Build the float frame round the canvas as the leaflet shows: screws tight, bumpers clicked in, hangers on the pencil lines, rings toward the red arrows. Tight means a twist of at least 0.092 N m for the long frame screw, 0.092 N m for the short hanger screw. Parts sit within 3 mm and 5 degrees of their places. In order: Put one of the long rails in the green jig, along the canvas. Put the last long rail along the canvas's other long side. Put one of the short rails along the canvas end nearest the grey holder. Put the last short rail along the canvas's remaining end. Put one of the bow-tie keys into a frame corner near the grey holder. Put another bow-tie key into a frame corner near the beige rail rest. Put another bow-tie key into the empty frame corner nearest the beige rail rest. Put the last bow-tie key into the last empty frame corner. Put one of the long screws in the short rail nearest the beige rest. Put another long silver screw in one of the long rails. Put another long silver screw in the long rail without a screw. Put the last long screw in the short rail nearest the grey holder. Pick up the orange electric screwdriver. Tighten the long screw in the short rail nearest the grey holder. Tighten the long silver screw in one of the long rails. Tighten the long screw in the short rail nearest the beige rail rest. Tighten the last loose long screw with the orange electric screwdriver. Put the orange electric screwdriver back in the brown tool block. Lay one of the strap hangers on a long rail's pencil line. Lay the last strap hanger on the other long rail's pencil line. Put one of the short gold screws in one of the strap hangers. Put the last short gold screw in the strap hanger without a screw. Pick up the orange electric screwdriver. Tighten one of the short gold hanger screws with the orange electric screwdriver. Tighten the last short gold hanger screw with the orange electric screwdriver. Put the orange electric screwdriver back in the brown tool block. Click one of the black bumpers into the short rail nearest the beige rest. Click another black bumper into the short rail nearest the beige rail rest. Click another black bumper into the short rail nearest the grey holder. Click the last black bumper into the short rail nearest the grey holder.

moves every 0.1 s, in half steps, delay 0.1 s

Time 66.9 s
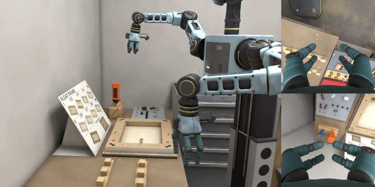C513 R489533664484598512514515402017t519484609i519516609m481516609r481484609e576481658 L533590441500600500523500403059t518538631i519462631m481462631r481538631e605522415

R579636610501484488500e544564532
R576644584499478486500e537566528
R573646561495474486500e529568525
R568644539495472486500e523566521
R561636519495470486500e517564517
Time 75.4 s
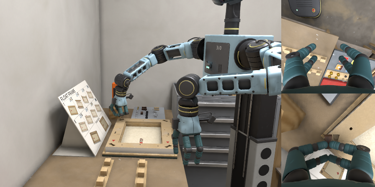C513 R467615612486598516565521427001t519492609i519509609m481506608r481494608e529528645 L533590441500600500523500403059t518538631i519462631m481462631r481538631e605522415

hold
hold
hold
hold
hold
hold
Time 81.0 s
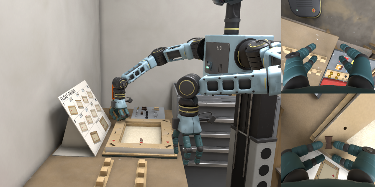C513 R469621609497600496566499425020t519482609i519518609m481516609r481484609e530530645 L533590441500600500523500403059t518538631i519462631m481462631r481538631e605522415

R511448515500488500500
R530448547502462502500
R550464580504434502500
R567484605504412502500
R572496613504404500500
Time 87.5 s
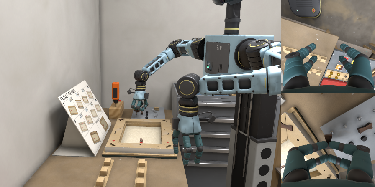C513 R498613627495600496553506584001t519492608i519509609m481506608r481494608e557520664 L533590441500600500523500403059t518538631i519462631m481462631r481538631e605522415

R460500346494510504500e403528445
R461498348494510506500
R462498346494512504500
R462498346494512504500
R460498346494512504500
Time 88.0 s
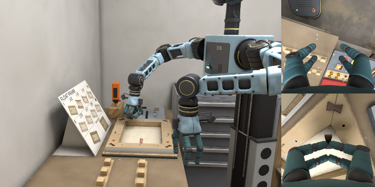C513 R488613593492599493560511579001t519492608i519509609m481506608r481494608e536527652 L533590441500600500523500403059t518538631i519462631m481462631r481538631e605522415

R460500346492512506500
R460500346492512506500
R462500346492512504500
R460498346492510504500
R461498348492512504500
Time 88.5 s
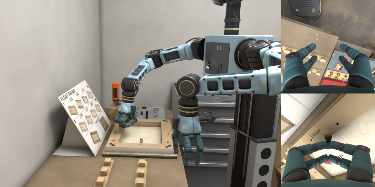C513 R479613559489599490567515573001t519492608i519509609m481506608r481494608e520534629 L533590441500600500523500403059t518538631i519462631m481462631r481538631e605522415

R461498348494512506500e471514357
R461500352494512506500
R463502360494510506500
R473510397494508504500t500502499i500495496
R485514439
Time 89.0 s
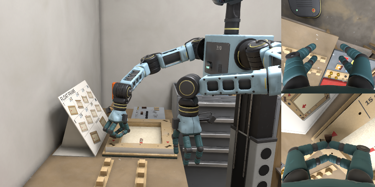C513 R469614523486598487573519566001t519492608i519509609m481506608r481494608e514538592 L533590441500600500523500403059t518538631i519462631m481462631r481538631e605522415

R495512478496502504500
hold
hold
hold
hold
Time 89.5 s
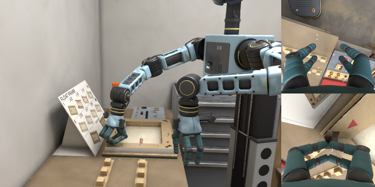C513 R468616518484598485573522564001t519491609i519509608m481506608r481494608e515539589 L534590441500600500523500403059t518538631i519462631m481462631r481538631e605522415

hold
hold
R500500506
hold
hold
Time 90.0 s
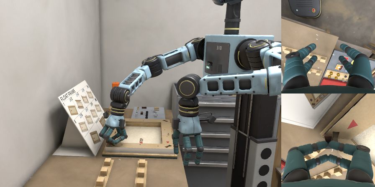C513 R468616518484598485573522564001t519491609i519509608m481506608r481494608e515539589 L534590441500600500523500403059t518538631i519462631m481462631r481538631e605522415

R502498504
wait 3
Ri500496498
hold
hold
R504502508494500502500
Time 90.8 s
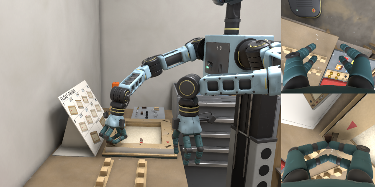C513 R468616518484598485573522564001t519492609i519509609m481506608r481494608e515539589 L534590441500600500523500403059t518538631i519462631m481462631r481538631e605522415

R509504514490500504500
R513506517490500504500
R515508515
R511510511
R506510508
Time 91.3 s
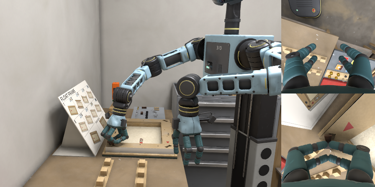C513 R469617520482596481573527563001t519492609i519509609m481506608r481494608e515540595 L534590441500600500523500403059t518538631i519462631m481462631r481538631e605522415

hold
R502504502
R504502504
hold
R506500506502500498500
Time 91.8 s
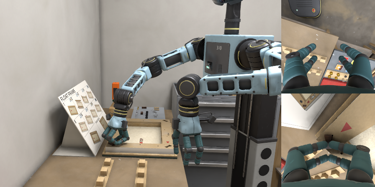C513 R470619521482596481573526563001t519492609i519509609m481506608r481494608e515541595 L534590441500600500523500403059t518538631i519462631m481462631r481538631e605522415

R504500506504500496500
R502500504510500490500
R500500502515500483500
R500500500521500477500
R500500500521500477500
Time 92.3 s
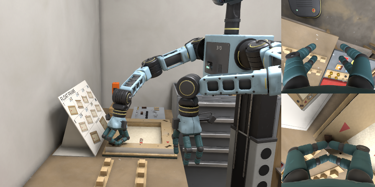C513 R470619521489598487574517565001t519491609i519509609m481506608r481494608e515541589 L534590441500600500523500403059t518538631i519462631m481462631r481538631e605522415

R500500500517500481500
R500500500511500487500
hold
hold
hold
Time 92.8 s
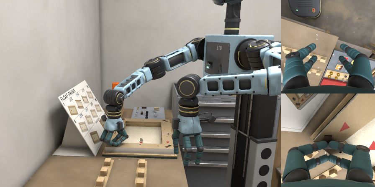C513 R470620521501600497575502566001t519491609i519509609m481506608r481494608e518540578 L534590441500600500523500403059t518538631i519462631m481462631r481538631e605522415

hold
R502502502498500504500
R502502502496502506500
R502504502
R502504502
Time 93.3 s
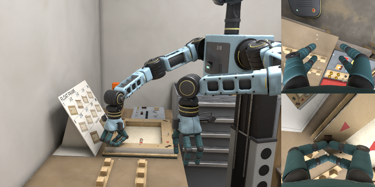C513 R470620521499600496576503565001t519491609i519509609m481506608r481494608e518540579 L534590441500600500523500403059t518538631i519462631m481462631r481538631e605522415

hold
hold
hold
Rt500502499i500498499m500499499r500501499
Rt500501500i500500501m500499500r500499500
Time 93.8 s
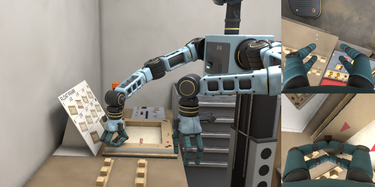C513 R470621521498600496576505565001t519491609i519509609m481506608r481494608e518541580 L534590441500600500523500403059t518538631i519462631m481462631r481538631e605522415

Rt500498500i500502500m500502500r500498500
Rt500495500i500505500m500505500r500496500
Rt500491500i500509500m500509500r500492500
Rt500494500
Ri500507501r500494501
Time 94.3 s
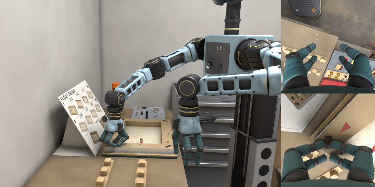C513 R470621521498600496576505565015t519484609i519515609m481514608r481487609e518541580 L534590441500600500523500403059t518538631i519462631m481462631r481538631e605522415

Rm500503501
R504482506i500504501
R505456512498498500500r500499500
R510442540500494500500i500499500
R520452583500488500500i500497500
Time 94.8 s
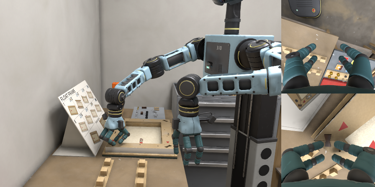C513 R470617522497600495576505565020t519484609i519520609m481516609r481484609e516540582 L533590441500600500523500403059t518538631i519462631m481462631r481538631e605522415

R532474625502482500500
R537490648502478498500
R540498656502478498500
R540502658502478498500
R542502656502478498500
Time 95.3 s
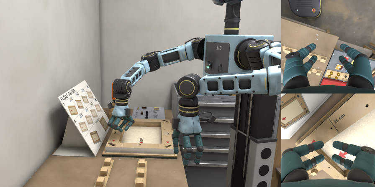C513 R477612548497600496566506575017t519484609i519517609m481516609r481483609e514535612 L533590441500600500523500403059t518538631i519462631m481462631r481538631e605522415

R542502656502478498500
R540502656502476498500
R540502658504476498500
R540502656504476498500
R540502656504478498500
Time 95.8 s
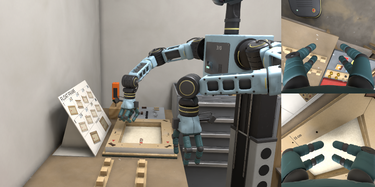C513 R485612582497600496552505585017t519484609i519517609m481516609r481483609e526531640 L534590441500600500523500403059t518538631i519462631m481462631r481538631e605522415

R540504656502478498500
R540502656502478498500
R540502654502478498500
R539500652502478498500
R537502652502478498500
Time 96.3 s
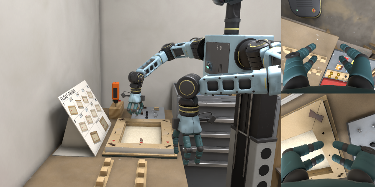C513 R493613615498600497537503593017t519484609i519517609m481516609r481483609e546524658 L534590441500600500523500403059t518538631i519462631m481462631r481538631e605522415

R538500654502478500500
R540502654504478500500
R537500652504478500500
R539500652502478500500e555482513 Le498498500
R537500652502478500500e549486512
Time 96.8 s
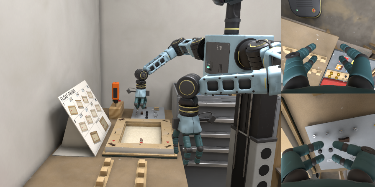C513 R502613652499600498520502598017t519484609i519517609m481516609r481483609e565516666 L534590441500600500523500403059t518538631i519462631m481462631r481538631e605522415

R537500652502478500500e538492508
R539500652504478500500
R537508642502478500500
R532524627502480500500
R525536593502486500500
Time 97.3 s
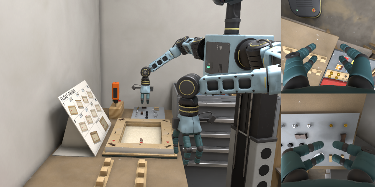C513 R510614681500600498505502600017t519484609i519517609m481516609r481483609e571515667 L534590441500600500523500403059t518538631i519462631m481462631r481538631e605522415

R513536553504492500500
R507526520
R502514502
hold
hold
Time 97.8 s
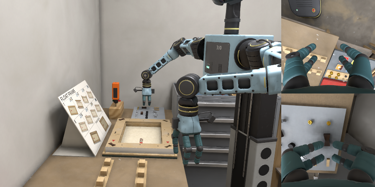C513 R512620690500600499500501600017t519484609i519517609m481516609r481483609e566517666 L533590441500600500523500403059t518538631i519462631m481462631r481538631e604522415

hold
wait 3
R502498496
R502498494
hold
hold
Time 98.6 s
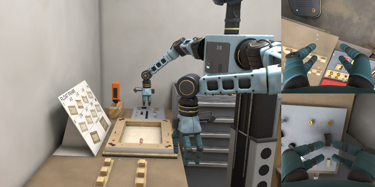C513 R512620689500600500500500600017t519484609i519517609m481516609r481483609e566517666 L533590441500600500523500403059t518538631i519462631m481462631r481538631e604522415

hold
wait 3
R504510500
R506520500500502500500
R506524500
R504518500
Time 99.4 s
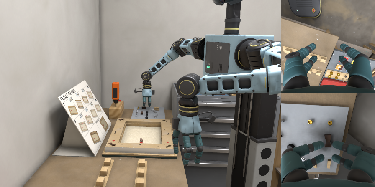C513 R512623689500600500501500600017t519484609i519517609m481516609r481483609e566518666 L533590441500600500523500403059t518538631i519462631m481462631r481538631e604522415

hold
hold
hold
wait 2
Rt500505500i500495500m500495500r500505500
hold
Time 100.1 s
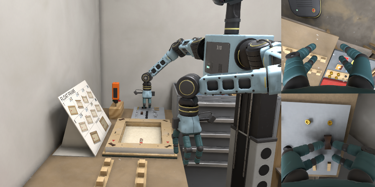C513 R512624689500600500501500600015t519485609i519516609m481516609r481484609e564518666 L533590441500600500523500403059t518538631i519462631m481462631r481538631e604522415

Rt500505500i500495500m500495500r500505500
Rt500505500i500495500m500495500r500505500
Rt500505500i500495500m500495500r500505500
Rt500503500i500497500m500495500r500505500
Rt500499500i500500499m500495500r500505500
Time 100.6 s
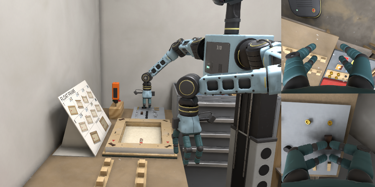C513 R512624689500600500501500600003t519491610i519510610m481509609r481491609e564518666 L533590441500600500523500403059t518538631i519462631m481462631r481538631e604522415

Rt500501499i500498498m500499499r500501499
Rt500503498i500495497m500498497r500502497
Rt500504498m500497497r500502497
Rm500497497
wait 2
R502478498
R502456492
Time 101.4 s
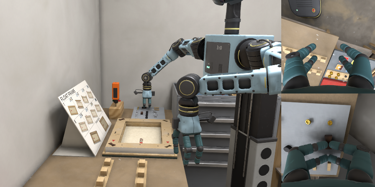C513 R512624689500600500501500600001t519492609i519510609m481506608r481493608e565518666 L533590441500600500523500403059t518538631i519462631m481462631r481538631e604522415

R506436464500496500500
R513436429498492498500
R519454391496486498500e552478505
R521476365496484496500e536486502
R523492349494482496500e520494501
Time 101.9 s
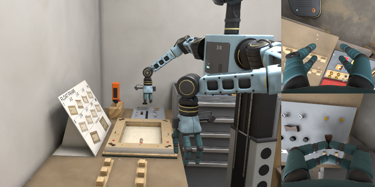C513 R514613677501600499496501600001t519492609i519510610m481506608r481493608e575513667 L534590441500600500523500403059t518538631i519462631m481462631r481538631e604522415

R522500345494480494500
R525500347492480496500
R525500347492480496500
R526500345492482496500
R526502345494482496500
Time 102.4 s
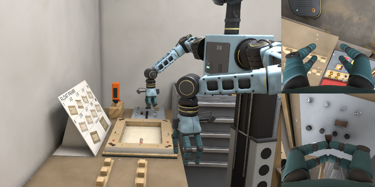C513 R518613647503600497483504599001t519492609i519510610m481506608r481493608e575512667 L533590441500600500523500403059t518538631i519462631m481462631r481538631e604522415

R524500345494482496500
R525500347494480496500
R525500347492480496500
R525500349492480498500
R527500349492482498500
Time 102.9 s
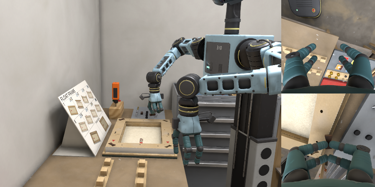C513 R523613614507600494470508595001t519492609i519510610m481506608r481493608e562518665 L533590441500600500523500403059t518538631i519462631m481462631r481538631e604522415

R527500349492482498500e397548451
R525500349492482498500e393552435
R523500351494480498500e390552421
R525500349492480498500e397556407
R525500349492480498500e405554395
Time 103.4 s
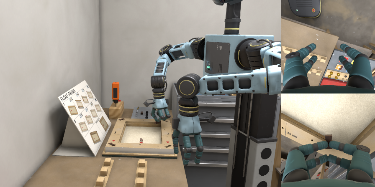C513 R527614581509599490457513589001t519492609i519510610m481506608r481493608e540529654 L533590441500600500523500403059t518538631i519462631m481462631r481538631e605522415

R525498349492482498500e414550384
R525500351492482498500
R525500351492482498500t500502499i500495496
R525500351492482498500
R523502353490482498500
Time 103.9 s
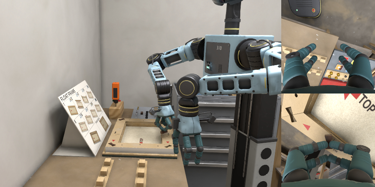C513 R533614545513598487443518581001t519492609i519510609m481506608r481493608e520542622 L533590441500600500523500403059t518538631i519462631m481462631r481538631e605522415

R521504363490484500500
R517510399492488500500
R511514439
R505512478496496500500
hold
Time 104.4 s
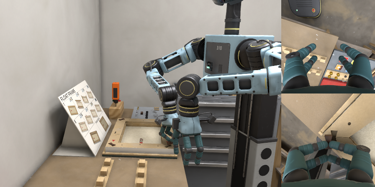C513 R536615521515598485436521574001t519492609i519510609m481506608r481493608e517546604 L534590440500600500523500403059t518538631i519462631m481462631r481538631e605522415

R500502502
hold
hold
hold
hold
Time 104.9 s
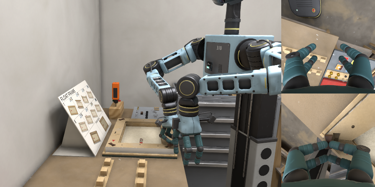C513 R536616520515598484436522573001t519492609i519510609m481506608r481493608e518547603 L534590441500600500523500403059t518538631i519462631m481462631r481538631e605522415

R500498506
R500500508
hold
hold
hold
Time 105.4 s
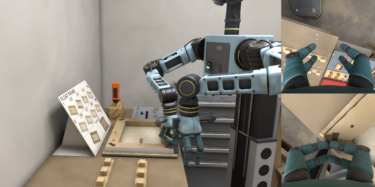C513 R536617521515598484436522573001t519492609i519510609m481506608r481493608e518547604 L534590441500600500523500403059t518538631i519462631m481462631r481538631e605522415

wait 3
R494500506500500504500
R489500511500502506500
R487504513
R489508513
R494510510
R498510508
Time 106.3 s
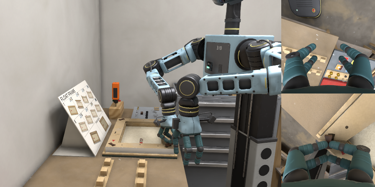C513 R534617523512598484436520574001t519492609i519510609m481506608r481493608e518547606 L534590441500600500523500403059t518538631i519462631m481462631r481538631e605522415

hold
R500504504
hold
R498502504
R498500506502500502500
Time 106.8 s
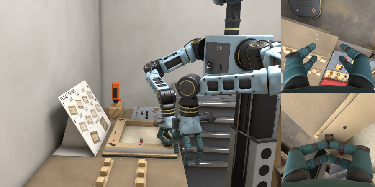C513 R533619523512598484436520574001t519492609i519510609m481506608r481493608e518547606 L534590441500600500523500403059t518538631i519462631m481462631r481538631e605522415

R498500506506500506500
R500500504513500511500
R500502502519500517500
R502502502523500519500
R502502500523500521500t500503498i500496498
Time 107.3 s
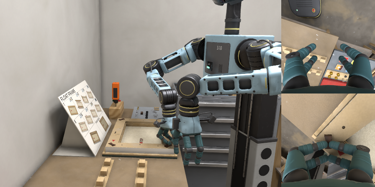C513 R533619524505600492435510575001t519491610i519509609m481506608r481493608e517546600 L534590441500600500523500403059t518538631i519462631m481462631r481538631e605522415

R502502500519500517500
R502502500513500511500
R504500502506500506500
hold
hold
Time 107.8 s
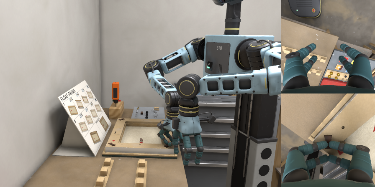C513 R533620524496600503434495575001t519492610i519509609m481506608r481493608e517546594 L534590441500600500523500403059t518538631i519462631m481462631r481538631e605522415

hold
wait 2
R500502502498500498500
R500504500496498496500
R502506500496498496500
R502506500
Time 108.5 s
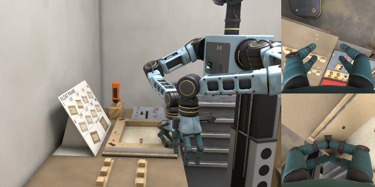C513 R533620524497600502434497575001t519492609i519509610m481506608r481493608e517546595 L534590441500600500523500403059t518538631i519462631m481462631r481538631e605522415

R502504502498500498500
hold
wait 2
R502500502t500502499i500498499m500499499r500501499
R502496502t500500501i500500501m500501500r500501500
R502488504500502498500t500498500i500502500m500502500r500498500
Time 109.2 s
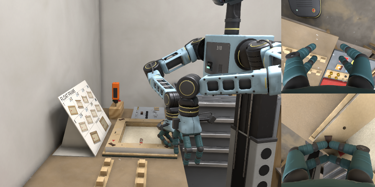C513 R533621523498600501434498575001t519492609i519509609m481506608r481493608e517546595 L534590441500600500523500403059t518538631i519462631m481462631r481538631e605522415

R502482504t500495500i500505500m500504500r500495500
R500482506498502498500t500492499i500507499m500508500r500492500
R500486504m500508501r500492501
R500492504
R502496502500500498500
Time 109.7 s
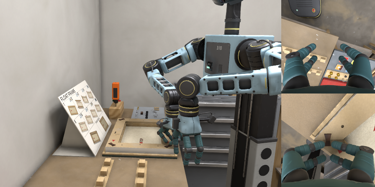C513 R533618524499600500435500576015t519484609i519516609m481514609r481486608e517545597 L534590441500600500523500403059t518538631i519462631m481462631r481538631e605522415

R502498502
Rm500501500
hold
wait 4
Rt500505500i500495500m500495500r500505500
hold
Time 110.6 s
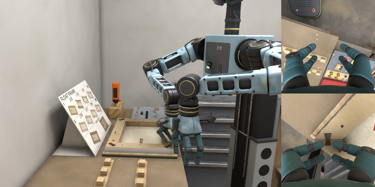C513 R533617524500600500435500576015t519485609i519516609m481516609r481484609e517545597 L534590441500600500523500403059t518538631i519462631m481462631r481538631e605522415

Rt500505500i500495500m500495500r500505500
Rt500505500i500495500m500495500r500505500
Rt500505500i500495500m500495500r500505500
Rt500505500i500495500m500495500r500505500
Rt500505500i500495500m500495500r500505500
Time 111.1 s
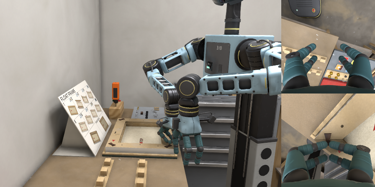C513 R533617524500600500435500576000t519493609i519508609m481508609r481492609e517545597 L534590441500600500523500403059t518538631i519462631m481462631r481538631e605522415

Rt500501499i500499499m500499499r500501499
Rt500502498i500497498m500497498r500503498
Rt500502498m500497498
Rt500502499
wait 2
R502504502
R500508502
R500510502
R500510502
R502510502r500502499
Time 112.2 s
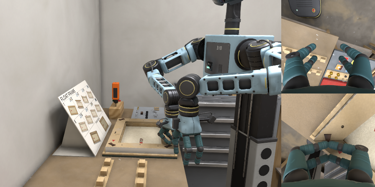C513 R533619524500600500435500576000t519494609i519507609m481506609r481494609e517546596 L534590441500600500523500403059t518538631i519462631m481462631r481538631e605522415

R502510502
Rm500498499
R502504504t500501499
Ri500497498m500497498r500503498
Rt500502498i500496497m500496497r500504497
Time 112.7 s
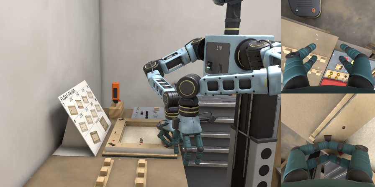C513 R533620524500600500435500576000t519494608i519507608m481506609r481494609e517546596 L534590441500600500523500403059t518538631i519462631m481462631r481538631e605522415

Ri500496498
Rt500503499
hold
Rr500504498
R502498502t500499500i500500499m500500499r500500499
R502494502t500493500i500506500m500506500r500494500
R502490502t500489501i500510501m500510501r500490501
R502486502t500490501i500509501m500510501r500490501
R502486502
Rt500498500m500503500r500497500
